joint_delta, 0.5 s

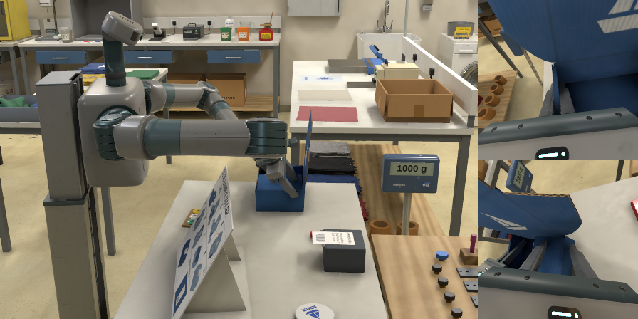R joints 96 27 -110 121 -134 52 -51, 609 21 895, 49 42 -77, -14 -83 -54, 60. L joints 74 57 -103 124 12 -58 86, 655 250 827, 78 -14 -61, -17 -98 0, 9. Torso joints 651. Base. Camera 308 -1781 1617, 6 94 -33, 100 -7 -2

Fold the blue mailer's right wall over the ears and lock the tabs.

R518285417474449835592500 L478502503497450508519491 T502 B500500500
